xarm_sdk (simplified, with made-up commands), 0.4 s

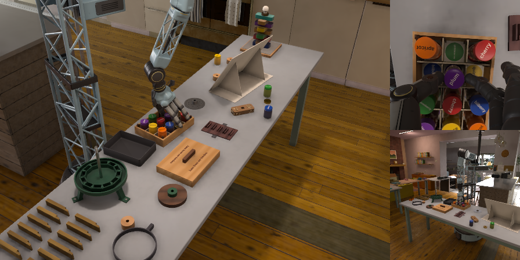R 218 -376 73, 26 4 -96, 27 -96 3, 41, tips 0 -34 176, 30 98 175, 0 30 178, -30 99 175. Base. Camera -703 -1763 1194, 50 63 -59, 79 -61 1
arm.set_servo_cartesian([218.4, -375.9, 73.4, 178.1, -15.2, 16.0])
arm.set_gripper_position(226)
arm.move_thumb(0.0, -33.8, 175.8)
arm.move_index(30.3, 98.0, 175.5)
arm.move_middle(0.0, 30.1, 177.9)
arm.move_ring(-30.3, 98.8, 175.2)
base.move(0.0, 0.0, 0.0)

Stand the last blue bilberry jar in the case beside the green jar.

arm.set_servo_cartesian([247.9, -391.5, 102.5, 178.1, -15.2, 13.2])
arm.set_gripper_position(321)
arm.move_thumb(0.0, -41.2, 175.8)
arm.move_index(30.3, 119.3, 161.5)
arm.move_middle(0.0, 39.1, 177.9)
arm.move_ring(-30.3, 121.9, 159.3)
base.move(-0.1, 0.0, 0.0)
